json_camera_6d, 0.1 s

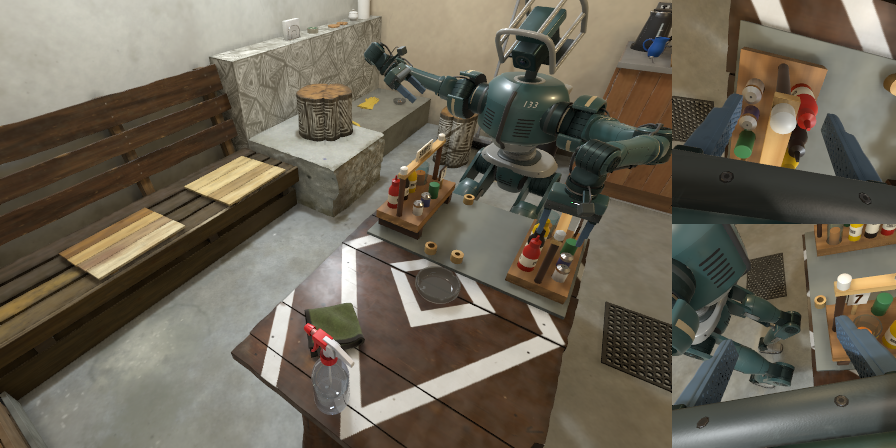R 289 -462 1272, 74 68 3, -49 56 -67, 92. L 543 25 865, 3 78 63, -80 -36 48, 75. Base. Camera 784, -3 -78 -63
{"right": {"position": [0.289, -0.462, 1.272], "rotation": [0.471, -0.479, -0.741, -0.487, 0.560, -0.671], "gripper": 0.092}, "left": {"position": [0.543, 0.025, 0.865], "rotation": [-0.595, 0.520, -0.613, -0.803, -0.359, 0.475], "gripper": 0.075}, "base": [0.000, 0.000, 0.000]}

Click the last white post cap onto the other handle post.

{"right": {"position": [0.289, -0.462, 1.272], "rotation": [0.471, -0.479, -0.741, -0.487, 0.560, -0.671], "gripper": 0.092}, "left": {"position": [0.543, 0.023, 0.864], "rotation": [-0.595, 0.520, -0.613, -0.803, -0.359, 0.475], "gripper": 0.075}, "base": [0.000, 0.000, 0.000]}
